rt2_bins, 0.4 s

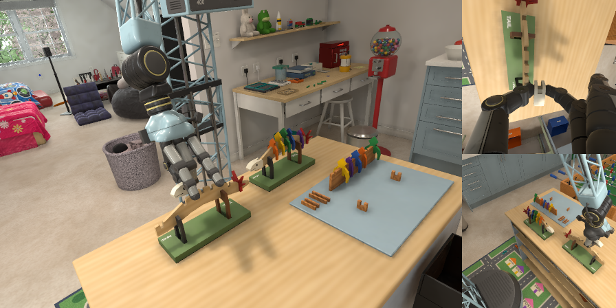R 656 -514 184, 32 -1 -95, 95 -3 32, 14, tips 0 -19 175, 30 105 172, 0 18 176, -30 95 176. Camera 1201 -792 542, -71 55 -44, 65 75 -10

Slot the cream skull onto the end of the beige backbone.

0 110 74 109 128 123 128 255 128 128 128 128 128 128 128 128 128 128 128 128
